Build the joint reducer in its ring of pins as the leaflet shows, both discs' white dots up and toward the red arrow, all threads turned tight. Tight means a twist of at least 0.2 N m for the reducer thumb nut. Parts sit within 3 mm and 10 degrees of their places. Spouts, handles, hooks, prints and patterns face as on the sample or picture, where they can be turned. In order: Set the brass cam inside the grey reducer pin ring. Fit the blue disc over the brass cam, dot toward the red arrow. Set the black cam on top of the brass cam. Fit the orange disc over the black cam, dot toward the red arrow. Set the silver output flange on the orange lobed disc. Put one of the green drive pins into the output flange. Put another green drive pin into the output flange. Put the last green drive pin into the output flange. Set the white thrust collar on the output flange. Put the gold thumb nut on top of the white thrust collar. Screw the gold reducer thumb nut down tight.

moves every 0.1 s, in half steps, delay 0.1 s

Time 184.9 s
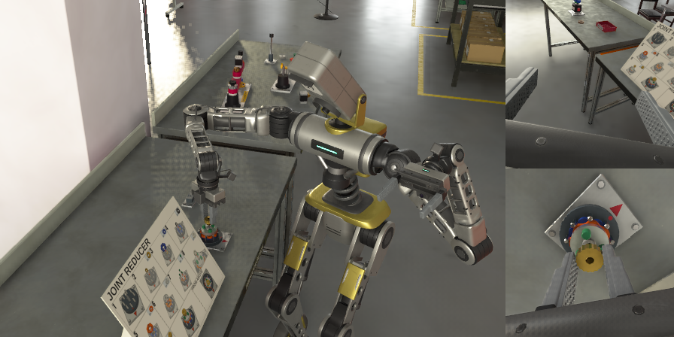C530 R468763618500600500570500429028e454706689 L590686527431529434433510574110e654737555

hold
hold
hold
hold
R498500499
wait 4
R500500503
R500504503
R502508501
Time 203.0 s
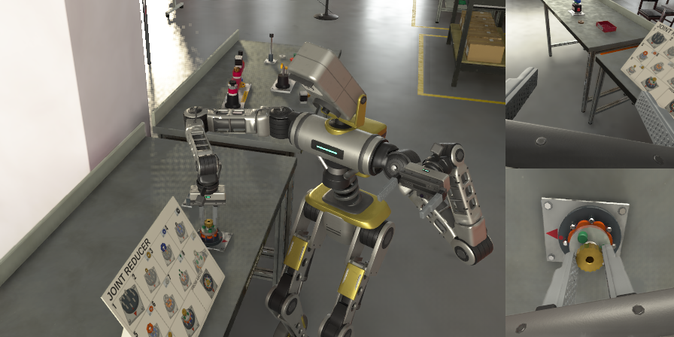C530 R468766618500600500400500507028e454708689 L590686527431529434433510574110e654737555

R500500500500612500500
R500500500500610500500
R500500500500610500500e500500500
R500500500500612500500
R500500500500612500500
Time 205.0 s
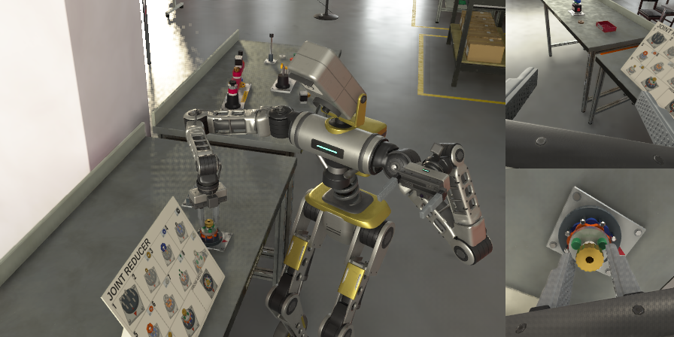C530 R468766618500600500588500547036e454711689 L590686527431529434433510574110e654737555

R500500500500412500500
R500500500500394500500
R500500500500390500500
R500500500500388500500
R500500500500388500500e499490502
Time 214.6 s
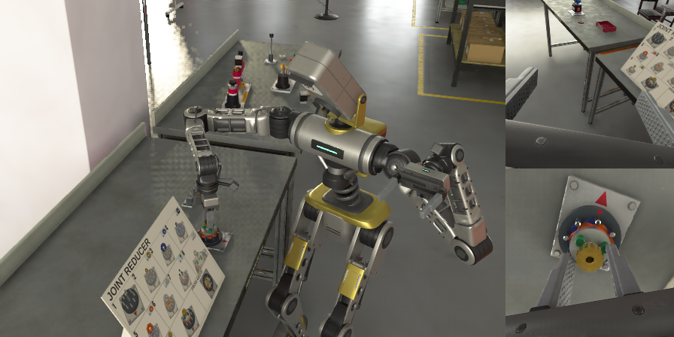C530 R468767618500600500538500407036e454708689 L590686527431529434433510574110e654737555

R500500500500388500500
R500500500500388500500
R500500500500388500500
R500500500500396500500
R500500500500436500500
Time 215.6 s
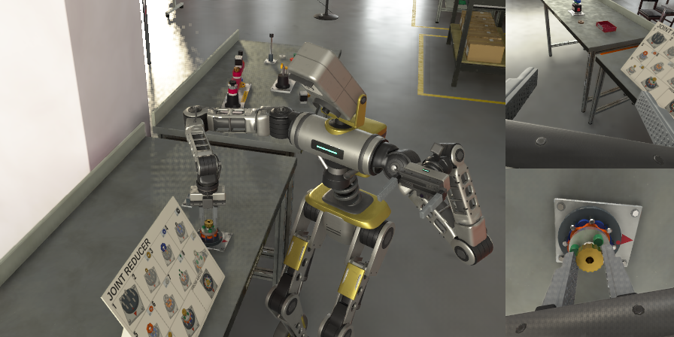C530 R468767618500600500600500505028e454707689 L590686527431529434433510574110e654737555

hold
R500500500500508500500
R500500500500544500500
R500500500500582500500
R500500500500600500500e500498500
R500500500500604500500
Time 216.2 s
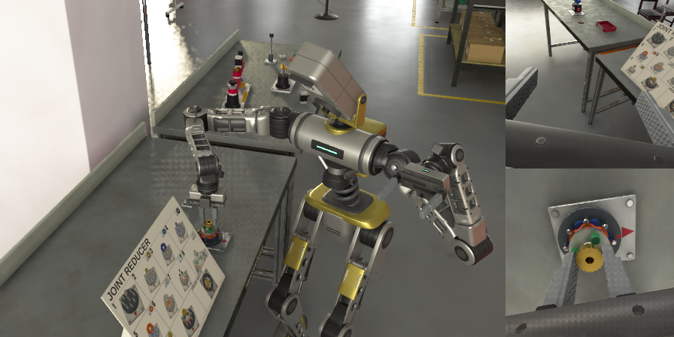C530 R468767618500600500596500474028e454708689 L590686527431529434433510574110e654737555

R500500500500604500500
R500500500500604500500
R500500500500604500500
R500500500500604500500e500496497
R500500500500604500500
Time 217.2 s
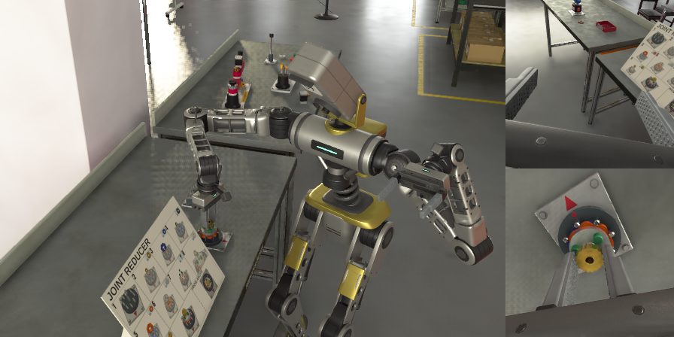C530 R468767618500600500440500420028e454708689 L590686527431529434433510574110e654737555

R500500500500604500500
R500500500500604500500
R500500500498604499500
R500500500498604499500
R500500500500606500500e500498497
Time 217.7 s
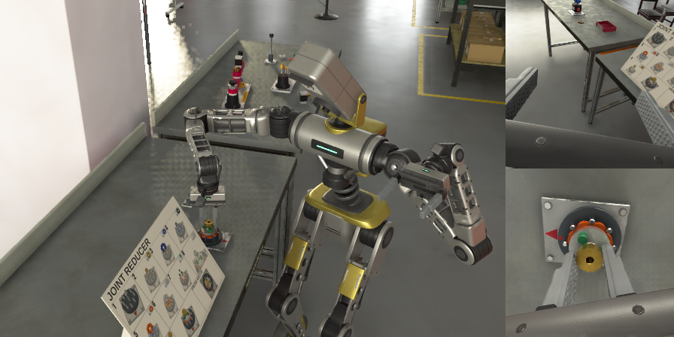C530 R468767618500600500400500504028e454709689 L590687527431529434433510574110e654737555

R500500500501606498500
R500500500500608500500
R502500501500608500504
R500500500500608500500
R500500500500600500500
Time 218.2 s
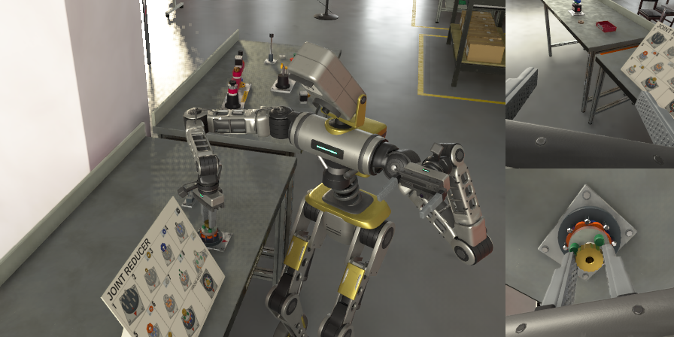C530 R468767618500600500447500585029e454709689 L590686527431529434433510574110e654737555

R500500500500566500500e500498500
R500500500
hold
hold
hold
R498500499500502500500
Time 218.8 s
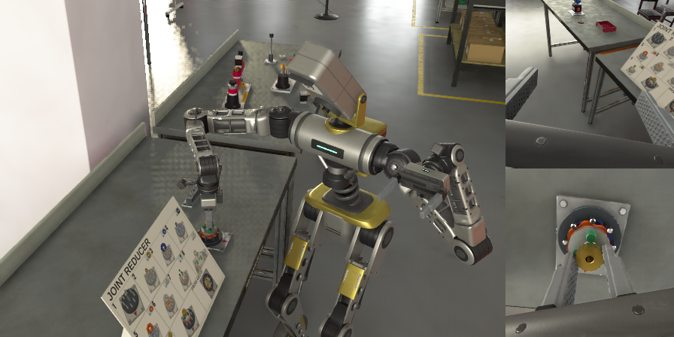C530 R468767618500600500492500600029e454710689 L590687527431529434433510574110e654737555

hold
hold
R498500499500502500510
R498500499500502500507
R500500500
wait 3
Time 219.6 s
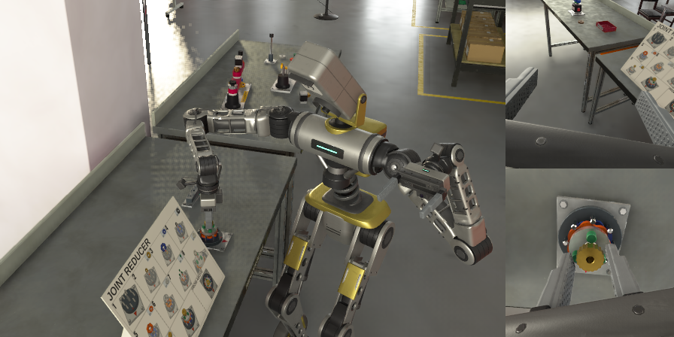C530 R468767618500600500492500600036e454710689 L590686527431529434433510574110e654737555

hold
hold
hold
R500500503
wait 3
R501502498500500500485
hold
R500500500
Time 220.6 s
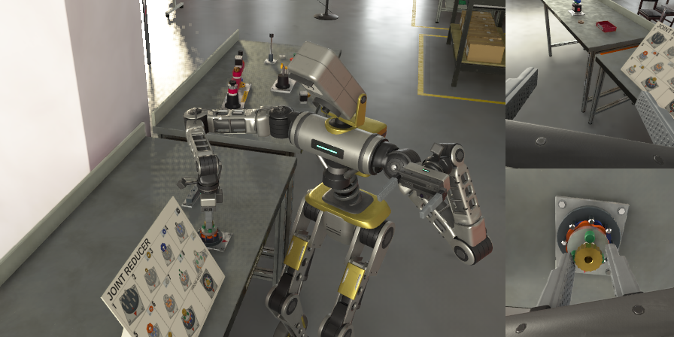C530 R468767618500600500492500600036e454710689 L590686527431529434433510574110e654737555

hold
R499500502500522500500
R499500502500564500500
R499500502500594500500
R499500502500606500500e500498500
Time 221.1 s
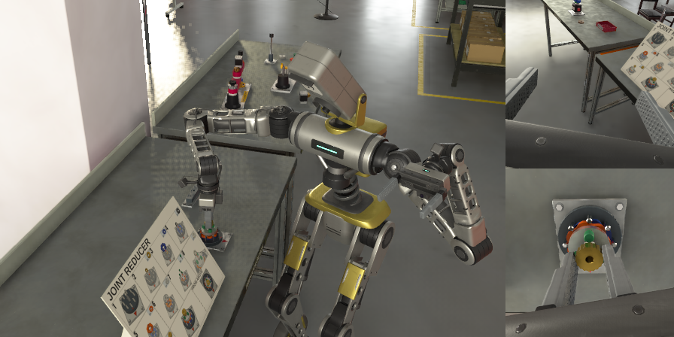C530 R468767618500600500512500599028e454710689 L590687527431529434433510574110e654737555

R499500502500612500500
R499500502501610498500
R500500503500584500500
R500500503500546500500
hold
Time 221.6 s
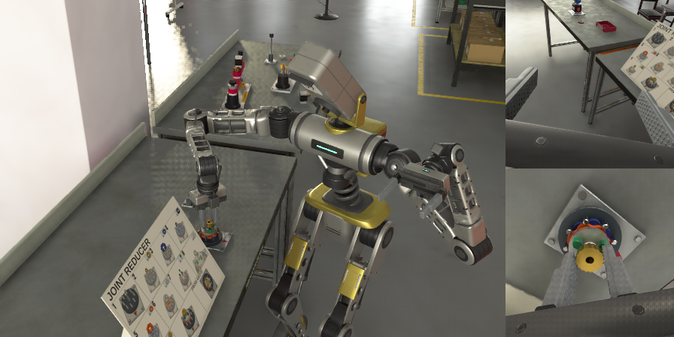C530 R468767618500600500585500552029e454710689 L590687527431529434433510574110e654737555

hold
R502500501500502500510
R502500501500502500507
hold
hold
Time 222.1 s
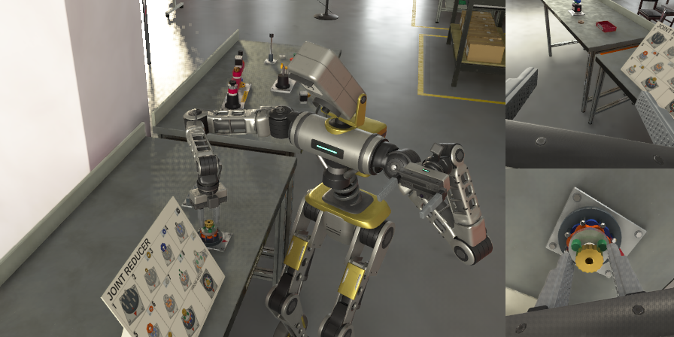C530 R468767619500600500588500547035e454710689 L590686527431529434433510574110e654737555

R498500499500492500500
R500500500500454500500
R501500498500414500500
R501500498500396500500e498490499
R500500500500392500500
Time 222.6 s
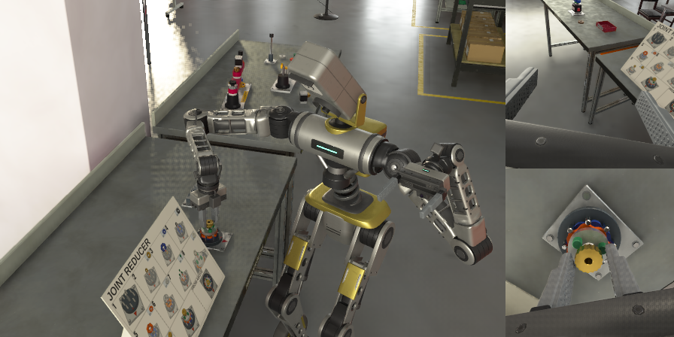C530 R468767619500600500569500573035e454711689 L590686527431529434433510574110e654737555

R497498500500390500500
R500498500500390500500
R500500500500392500500
R500500500500392500500
R500500500500390500500
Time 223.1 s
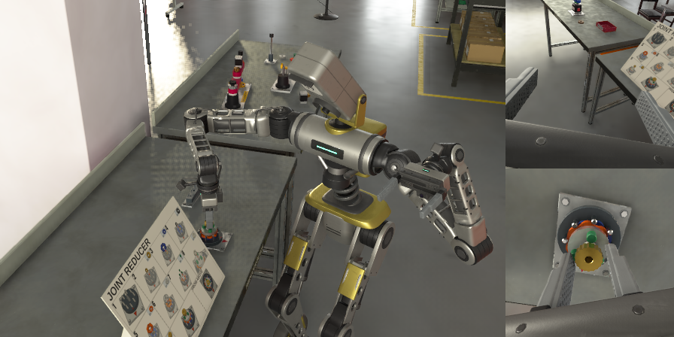C530 R468767619500600500474500597035e454709689 L590686527431529434433510574110e654737555

R500500500500390500500
R500500500499390502500e500492500
R500500500499398502500
R500500500500436500500
hold
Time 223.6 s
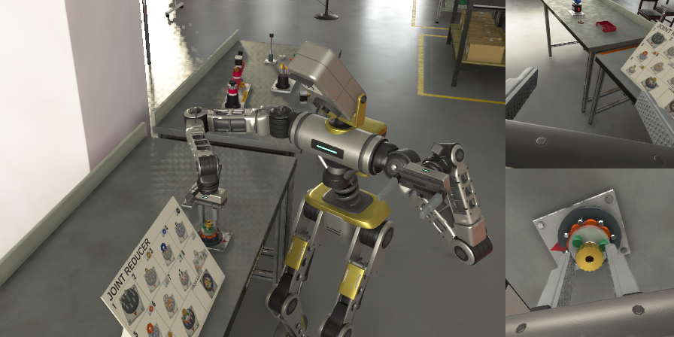C530 R468767618500600500405500530035e454709689 L590686527431529434433510574110e654737555

hold
R500500500500500500485
hold
hold
hold
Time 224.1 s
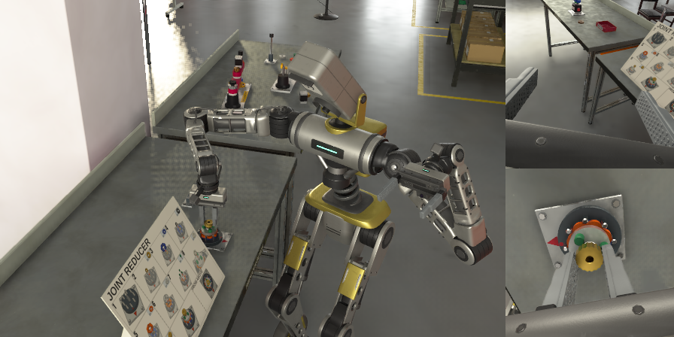C530 R468767618500600500402500520028e454709689 L590687527431529434433510574110e654737555

R500500500500508500500
R500500500500546500500
R500500500500590500500
R500500500500610500500
R500500500500612500500
R500500500500612500500e500496497
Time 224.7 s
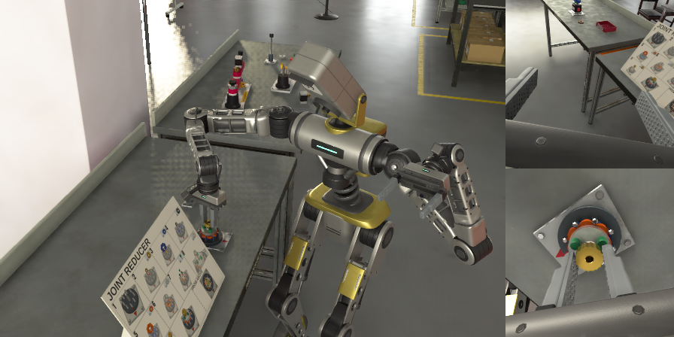C530 R468767618500600500425500566029e454709689 L590686527431529434433510574110e654737555

R500500500500608500500
R499500502500568500500
R497500500500528500500
hold
R497500500500506500500
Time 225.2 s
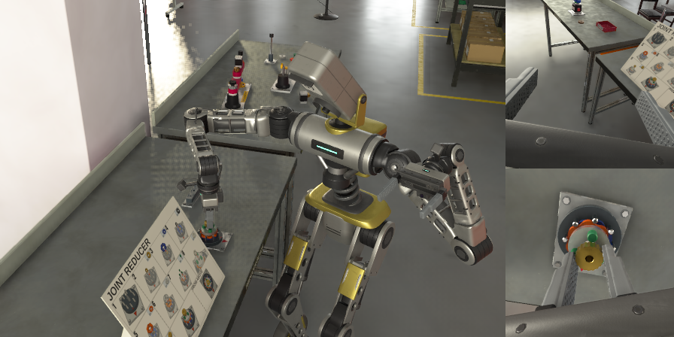C530 R468767618500600500483500599029e454709689 L590686527431529434433510574110e654737555

R499500502500506500510
R499500502500504500507
hold
hold
hold
hold
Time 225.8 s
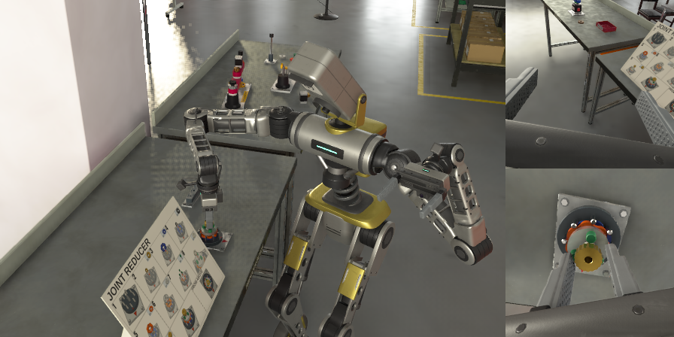C530 R468767619500600500485500599035e454709689 L590686527431529434433510574110e654737555

R500480500500500500510
R503458505
R518446532
R531448561
R537452573
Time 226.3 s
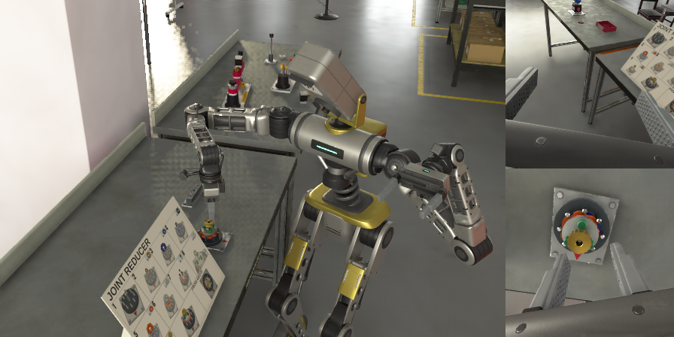C530 R471758623500600500485500599045e454707692 L590687527431529434433510574110e654737555

R538460571
R531470558
R520480539
R511490519
hold
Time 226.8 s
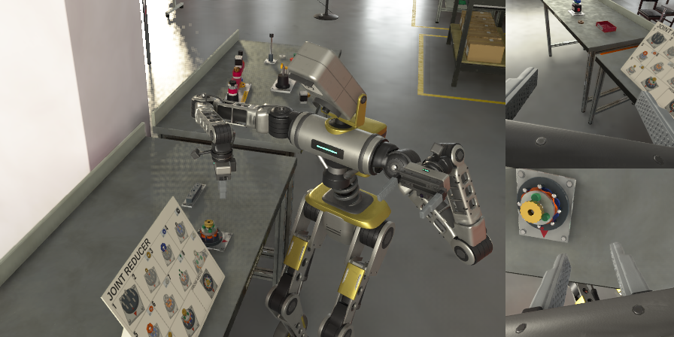C530 R478749638500600500485500599045e459703707 L590686527431529434433510574110e654737555

hold
hold
hold
hold
hold
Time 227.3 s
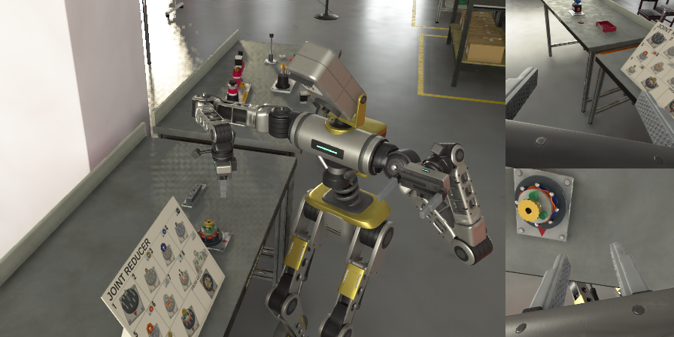C530 R479749638500600500485500599045e459703707 L590686527431529434433510574110e654737555

hold
hold
hold
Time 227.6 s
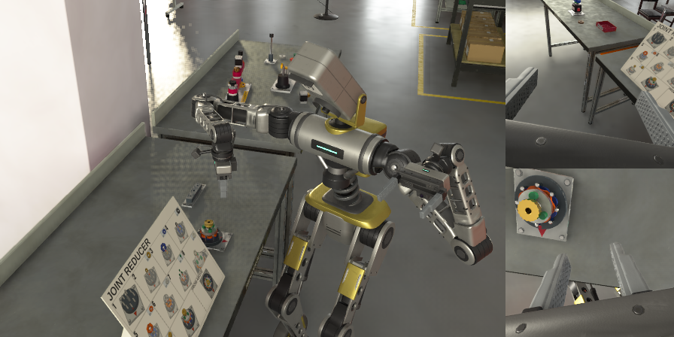C530 R479749638500600500485500599045e459703707 L590686527431529434433510574110e654737555

hold
hold
hold
hold
hold
R499500502
hold
R500500500
done
